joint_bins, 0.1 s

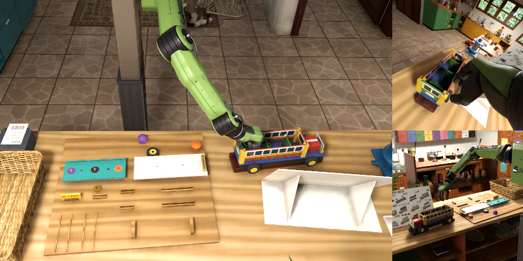R joints -50 89 64 40 85, 347 -593 181, 4 15 -99, 98 20 7, 30, tips 15 24 124, 24 69 125, 7 69 125, -10 40 66. Torso joints 885. Base. Camera 60 -1476 1172, 8 69 -72, 100 -6 4

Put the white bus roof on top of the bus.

124 123 119 142 124 79 128 128 128 128 128 128 128 128 128 128 128 128 128 128 128 128
